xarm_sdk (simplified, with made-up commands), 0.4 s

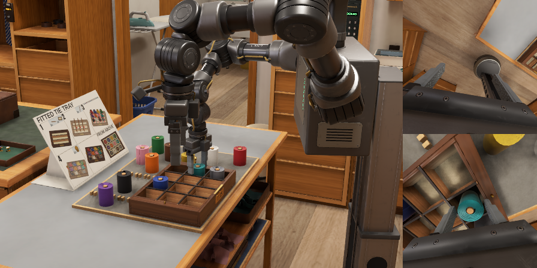R 459 -277 83, 1 0 -100, -58 -81 0, 65. L 450 473 444, 0 0 -100, 0 -100 0, 110. Base. Camera 328 1629 894, 6 -94 -34, -100 -6 0
right.set_servo_cartesian([459.2, -276.6, 82.7, -179.9, -0.4, -35.6])
right.set_gripper_position(502)
left.set_servo_cartesian([449.6, 473.0, 444.2, 180.0, 0.1, 0.0])
left.set_gripper_position(850)
base.move(0.0, 0.0, 0.0)

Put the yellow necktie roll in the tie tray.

right.set_servo_cartesian([458.7, -276.4, 91.9, -179.9, -0.4, -35.6])
left.set_servo_cartesian([449.0, 473.1, 444.5, 180.0, 0.0, 0.0])
